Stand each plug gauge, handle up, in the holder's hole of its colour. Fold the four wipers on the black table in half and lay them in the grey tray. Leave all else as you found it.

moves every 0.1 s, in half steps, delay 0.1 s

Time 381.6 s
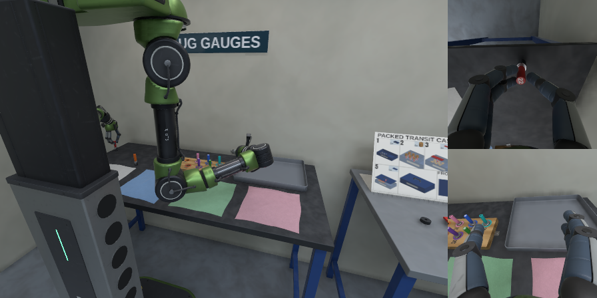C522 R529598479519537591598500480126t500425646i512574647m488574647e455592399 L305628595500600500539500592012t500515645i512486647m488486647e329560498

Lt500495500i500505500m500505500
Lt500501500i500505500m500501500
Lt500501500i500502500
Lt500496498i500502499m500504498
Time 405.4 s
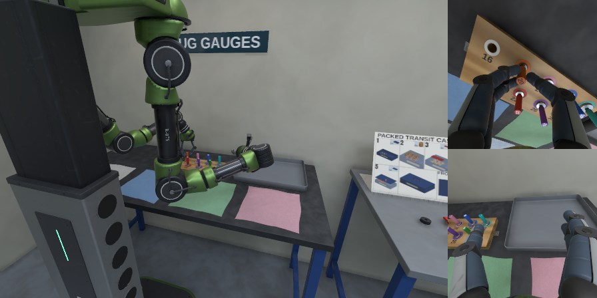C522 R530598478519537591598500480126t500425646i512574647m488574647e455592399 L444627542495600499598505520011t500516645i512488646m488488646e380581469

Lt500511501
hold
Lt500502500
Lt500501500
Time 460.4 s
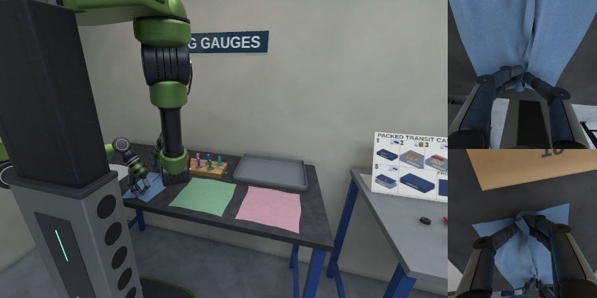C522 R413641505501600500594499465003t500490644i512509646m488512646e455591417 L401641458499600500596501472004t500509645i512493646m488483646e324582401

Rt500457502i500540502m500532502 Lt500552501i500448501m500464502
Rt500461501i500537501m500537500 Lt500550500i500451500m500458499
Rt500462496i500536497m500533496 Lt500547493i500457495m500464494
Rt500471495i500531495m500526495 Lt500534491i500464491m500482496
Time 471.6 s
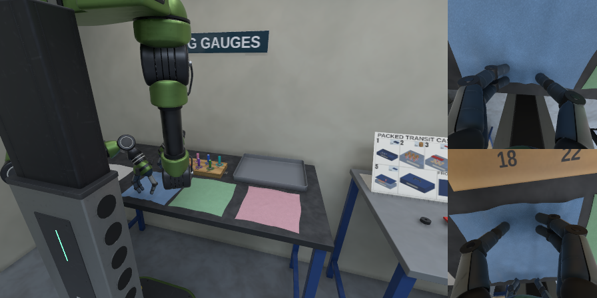C522 R424637501503600499595497470042t500470646i512529646m488529646e458592412 L408637455498600500595502470042t500530645i512471646m488471647e324585409

R494518500 L496518499
R499514498 L499514498
R501510498 L499512498
R501508498
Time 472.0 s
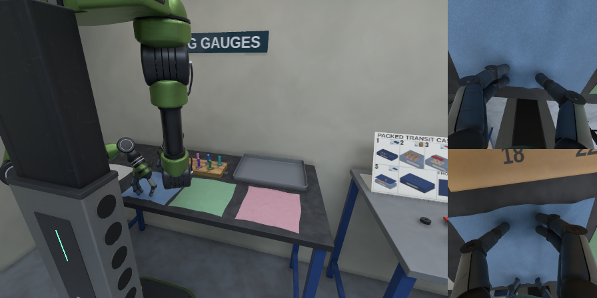C522 R423641502503600499595497469042t500470646i512529646m488529646e457592413 L407641456498600500595502470042t500530645i512471646m488471647e324584408

hold
hold
R501504498500500500500t500504500i500496500m500496500 Lt500496500i500504500m500504500
Rt500512500i500488500m500488500 Lt500489500i500512500m500512500
Lm500512500
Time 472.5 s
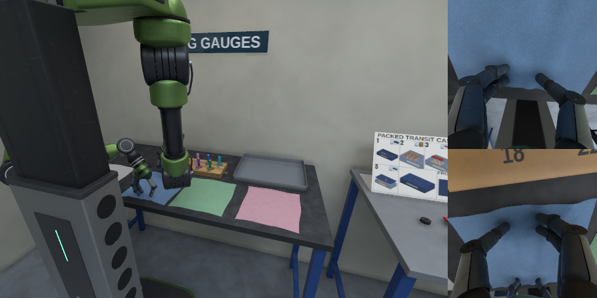C522 R422641502502600500595498469041t500471646i512529646m488529646e458592413 L407641456498600501595502470042t500530645i512472646m488472647e324584407

Rt500500499i500488500m500488500 Lt500501500i500512500m500512500
R503504497t500507498i500496499m500496499 Lt500494499i500504499m500504499
Rt500517494i500490496m500490496 Lt500484494i500510496m500510496
Rt500526490i500486493m500486493 Lt500475490i500514493m500515493
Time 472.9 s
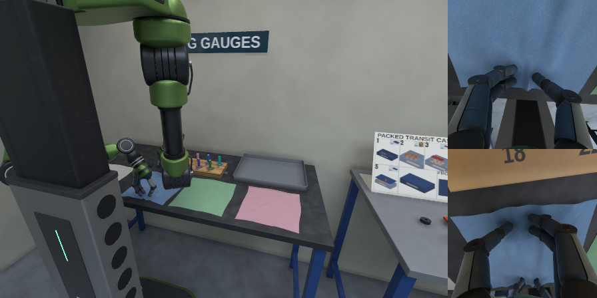C522 R422641502502600500595498469024t500476645i512516647m488516646e458592413 L407641456498600501595502470024t500525645i512484646m488484647e324584407

Rt500524490i500485494m500485494 Lt500476490i500515494m500516494
Ri500488496m500489496 Li500511496m500512496
Rt500510496 Lt500493498i500508498
Rt500509497m500492498 Lt500495500i500506499
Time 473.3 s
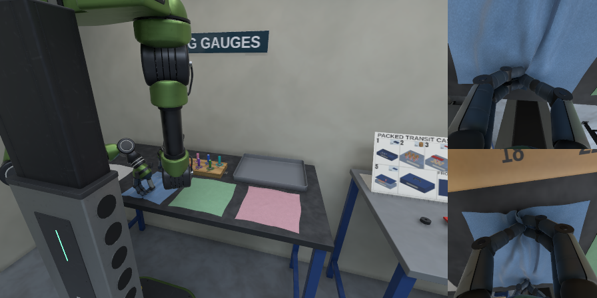C522 R423642502502600499595498469000t500495639i512508643m488508642e458592413 L407641456498600500595502470000t500503638i512496642m488496642e324584407

Rt500508497i500492497 Lt500497500i500504499m500504499
Rt500507498i500492497m500493498 Lt500499501i500503500m500502500
Rt500505499i500493498m500494499 Lt500502502i500501501m500501501
Rt500502500i500496499m500497499 Lt500505504i500498502m500498502
Rt500501501m500498500 L499492498t500506504i500497502m500498502
Rt500499501i500498500m500499500 L499486498m500498501
Rt500498502i500499500m500500501 L499486498m500498501
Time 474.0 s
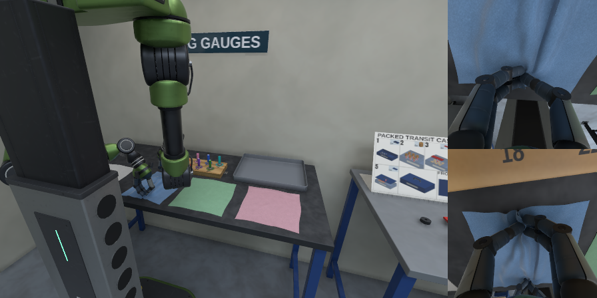C522 R423641502502600499595498469000t500494641i512509645m488508644e458592413 L407641456498600501595502470000t500506642i512494645m488495645e324584407

Rt500497502i500500501m500501501 Lt500506502i500493501m500493501
Rt500497502i500501501m500502501
Li500495501m500494501
Rt500498501 Lm500497501
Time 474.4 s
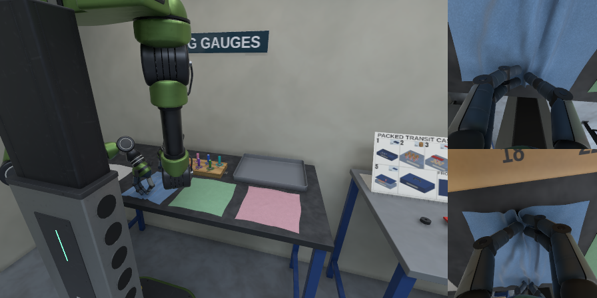C522 R422641502502600499595498469000t500491644i512508645m488508645e457592413 L407639456498600501595502470006t500512645i512489646m488490646e324584407

Rm500501501
Rt500498501i500502501m500501501 Lt500505500i500495500m500495500
Lt500513500i500487500m500487500
L499498498t500521500i500479500m500479500
Rt500498501 Lt500524500i500476500m500476500
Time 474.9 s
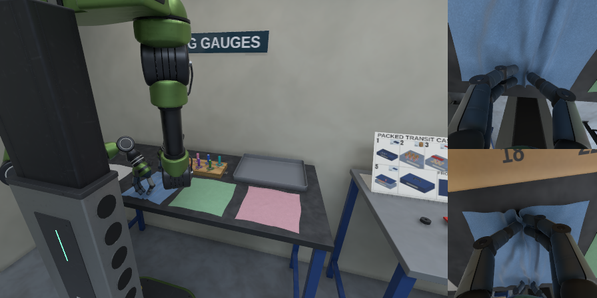C522 R423641502502600499595498469001t500491644i512509646m488509646e458592413 L407639456498600501595502470018t500518645i512483646m488483646e324584407

L498496501499502498500i500482500m500482500
L496496501
Lt500505500
L496498501t500502500
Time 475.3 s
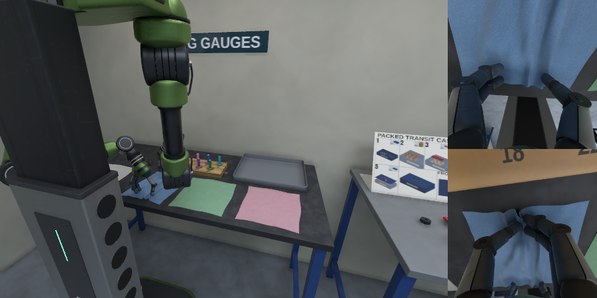C522 R423641502502600499595498469001t500491644i512509646m488509646e458592413 L407638456499600500595501469063t500541645i512461647m488461647e324584407

hold
L498498501
L498496501
hold
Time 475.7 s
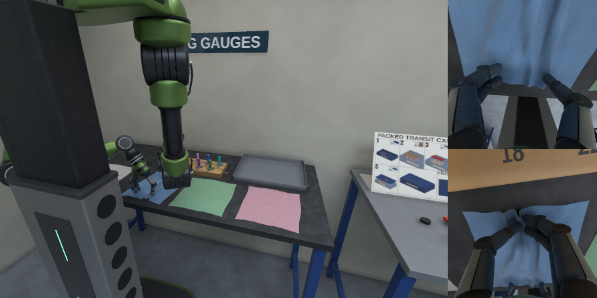C522 R423641502502600499595498469001t500491644i512509646m488509646e458592413 L406638456499600500595501469066t500543645i512460646m488459647e324584406

hold
hold
L499500498
L499504498
L499508498
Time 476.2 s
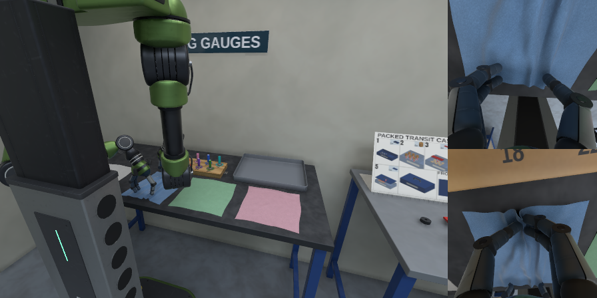C522 R423641502502600499595498469001t500491644i512509646m488509646e458592413 L406638456499600500595501469066t500543645i512460646m488459647e324584406

L499510498
L499512498
L499512498
L499512498500500500500
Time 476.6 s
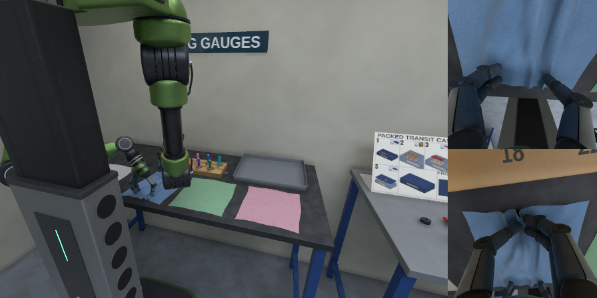C522 R423641502502600499595498469002t500490644i512509646m488509646e458592413 L406639456499600500595501469065t500542645i512460646m488459647e324584406

L499512498t500501501
L502510499t500502501
hold
hold
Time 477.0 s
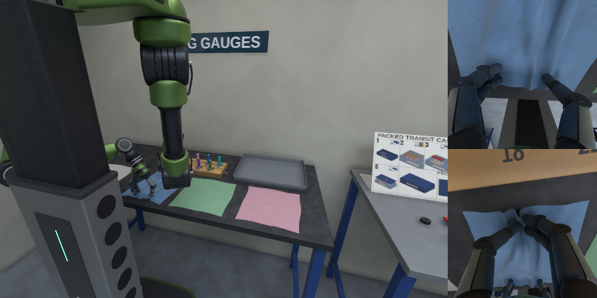C522 R422641502502600500595498469002t500490645i512509646m488509646e458592413 L406641456499600500595500469065t500541646i512459646m488459647e324584405

Lt500501500
L500502500
hold
Rt500499500i500500501 Lt500496500i500504500m500504500
Rt500503499i500498499m500497499 Lt500495500i500505500m500505500
Rt500504499i500497499m500496499
Ri500497499 Lt500495500i500505500m500505500
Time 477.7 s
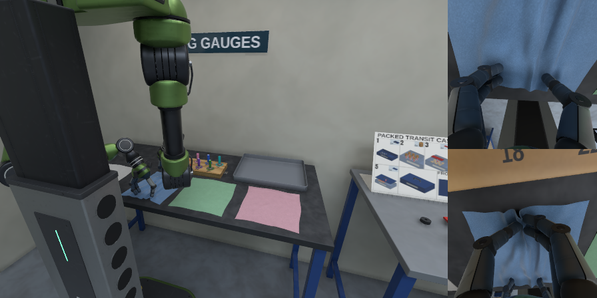C522 R423641502502600499595498469000t500491644i512508646m488509646e458592413 L406641456499600500595501469062t500540646i512462646m488460647e324584406

Rt500503499i500497499 Lt500495500i500505500m500505500
Rt500503499m500497499 Lt500495500i500505500m500505500
Ri500496499 Lt500495500i500505500m500505500
Lt500495500i500505500m500505500
Lt500495500i500505500m500505500
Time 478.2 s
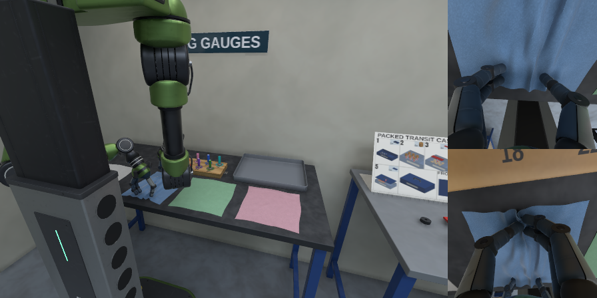C522 R423641502502600499595498469000t500492644i512508646m488508646e458592413 L406641457499600500595501469056t500537646i512466647m488463647e324584406

Rt500503499 Lt500495500i500505500m500505500
Lt500495500i500505500m500505500
Lt500494500i500505500m500505500
Rm500497499 Li500505500m500505500
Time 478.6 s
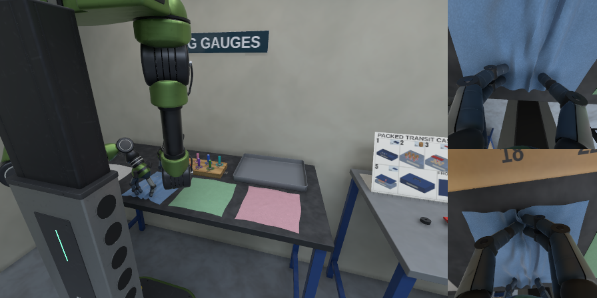C522 R423641502502600499595498469000t500492644i512508646m488508646e458592413 L406641457499600500595501469050t500534646i512471647m488465647e324584406

Lt500494500i500505500m500505500
Lt500494500i500505500m500505500
Lt500494500i500505500m500506500
Lt500493500i500505500
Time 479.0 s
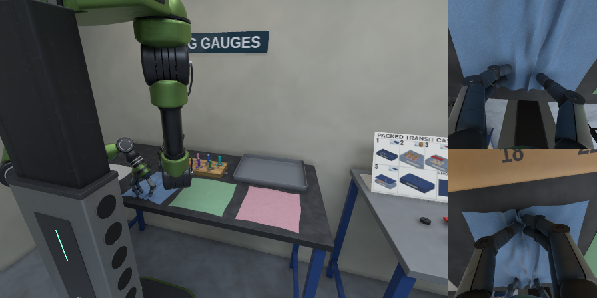C522 R423641502502600499595498469000t500492644i512508646m488507646e458592413 L406641457499600500595501469042t500531646i512476647m488468647e324584406

Lt500493499i500505500m500506500
Lt500493499i500505500m500506500
Lt500493499i500505500m500506499
Lt500494500i500505500m500506500
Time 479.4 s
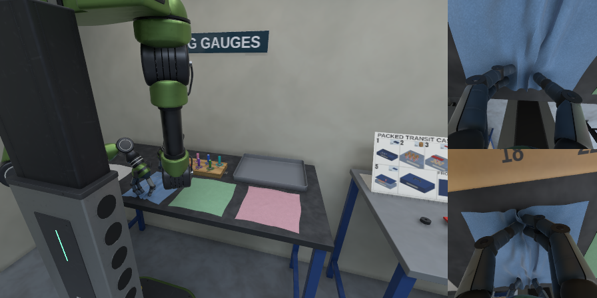C522 R423641502502600499595498469000t500492644i512508646m488507646e458592413 L406641457499600500595501469032t500525646i512481647m488471647e324584406

Lt500495500i500506500m500506500
Lt500495500
Lt500494499i500504499m500507499
Rt500504499 Lt500494500i500502499m500507499
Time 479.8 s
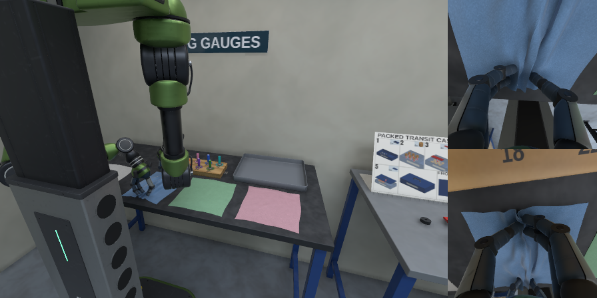C522 R422641502502600499595498469000t500492644i512508646m488508646e458592413 L405641457499600500595502469024t500519646i512483648m488474647e324584406

Lt500495500m500507499
Lt500495500m500506499
Rm500496499 Lt500495500m500506500
Rt500504498 Lt500494500m500505500
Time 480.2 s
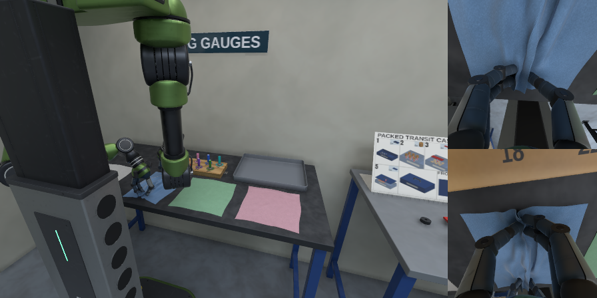C522 R423641502502600499595498469000t500493645i512508646m488508646e458592413 L406641457499600500595501469015t500514646i512483647m488480647e324584406

Ri500496499 Lt500499500m500505500
Lm500505500
Lm500505500
Lm500505500
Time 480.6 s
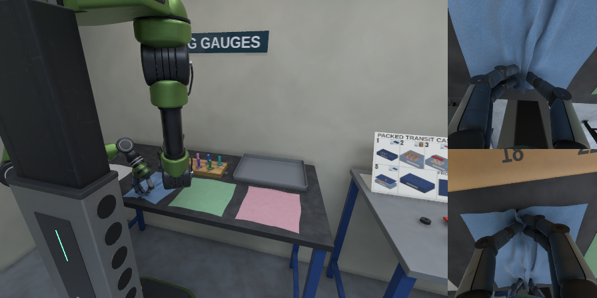C522 R423641502502600499595498469000t500493644i512507646m488507646e458592413 L406641457499600500595501469010t500513646i512485647m488486647e324584406

Lm500506500
Lm500506500
Lt500498499m500502499
Lt500495498i500503499m500504498
Lt500492497i500506498m500506497
hold
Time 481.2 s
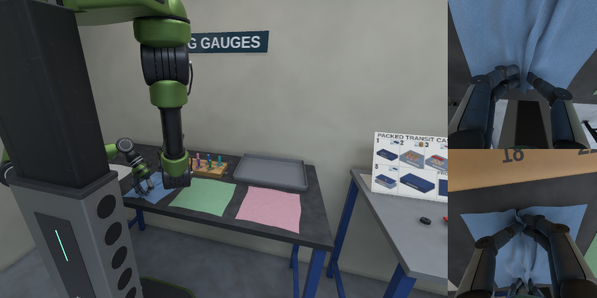C522 R423641502502600499595498469000t500493644i512508646m488507646e458592413 L406641457499600500595501469007t500511645i512486646m488489647e324584406

hold
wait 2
R501496498 L501496498
R501490498 L501490498
R501482498 L503482497t500497499
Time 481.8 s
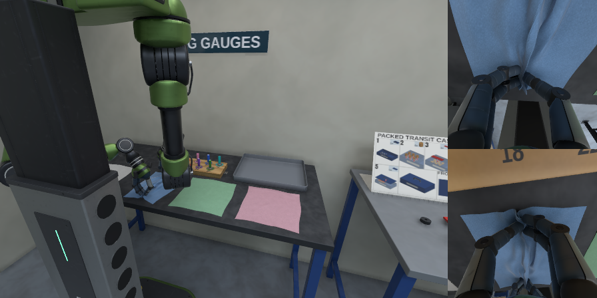C522 R423641502502600499595498469000t500493644i512508646m488507646e458592413 L406641457499600500595501469000t500507644i512490645m488491646e324584406

R502476499502500501500 L504474499
R504468499i500496498 L506466498
R503462497502502501500 L506460498
R505454496 L508452498499500498500m500504499
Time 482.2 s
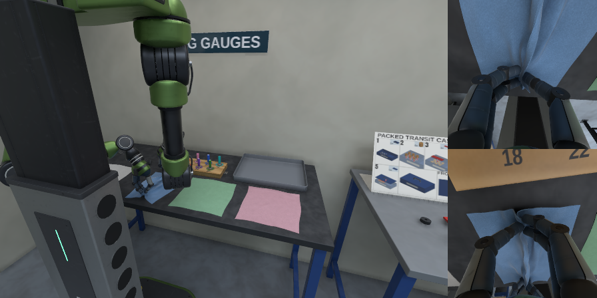C522 R423637502502600500595498469000t500493644i512507646m488507646e458592412 L406637457499600500595501469000t500507644i512490645m488492646e324584406

R508448498504500501500 L510448497
R512446497 L515446496
R515446496504500499500 L520446496i500502500
R521448494506500498500 L526448495502500499500
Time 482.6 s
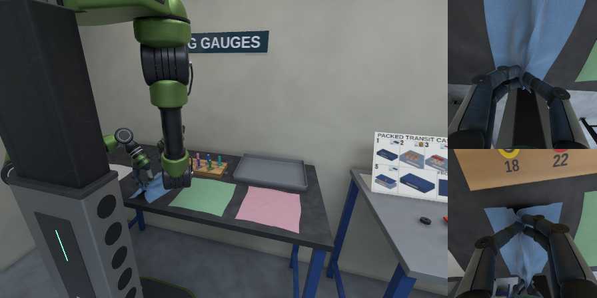C522 R424629501501600502595500469000t500493644i512507646m488507646e458592412 L408628456500600500595500469000t500507644i512490645m488492646e325585408

R526450495506500498500 L531450493t500497499
R529454494506498498500 L535452492502498499500
R531454493506498498500 L538454493502498499500i500502499
R534456494506498498500 L540456493504498499500t500496499m500504499
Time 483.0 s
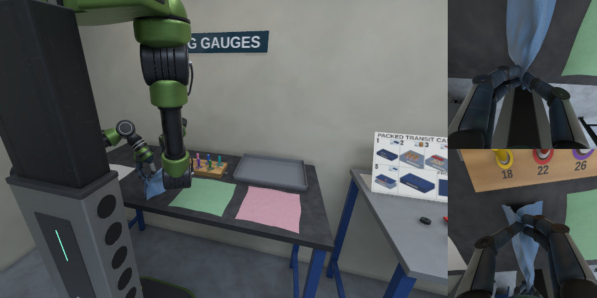C522 R428620501502600506595500469000t500493644i512507646m488507646e458592412 L413619456500600501595500469000t500507644i512490646m488492646e328587413

R536456494506498498500 L540458493
R535456492506498498500 L539458491502498499500
R533456492506498498500 L538456493502498499500i500502499m500505498
R529460494505498496500 L535460492502498499500t500496498i500503499
